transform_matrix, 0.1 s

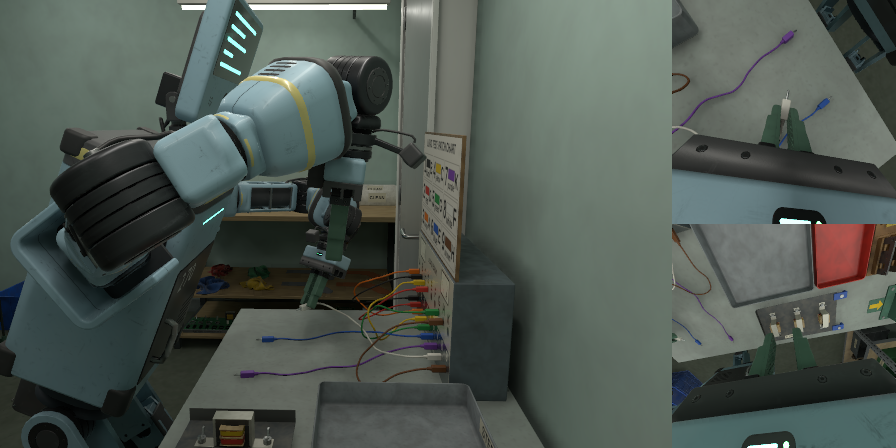R 396 -344 349, -12 1 -99, -1 -100 0, 25. L 336 97 115, -36 -35 -87, -68 73 -1, 11. Base. Camera 399 -988 508, 0 98 -19, 100 0 0
right matrix: 0.993 -0.012 -0.118 0.396 -0.011 -1.000 0.006 -0.344 -0.118 -0.004 -0.993 0.349; gripper: 0.025
left matrix: -0.634 -0.684 -0.359 0.336 -0.590 0.729 -0.347 0.097 0.500 -0.008 -0.866 0.115; gripper: 0.011
base: 0.000 0.000 0.000

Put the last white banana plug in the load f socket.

right matrix: 0.993 -0.012 -0.117 0.396 -0.011 -1.000 0.005 -0.344 -0.117 -0.004 -0.993 0.350
left matrix: -0.324 -0.928 -0.182 0.360 -0.797 0.371 -0.477 0.094 0.510 -0.010 -0.860 0.149; gripper: 0.000
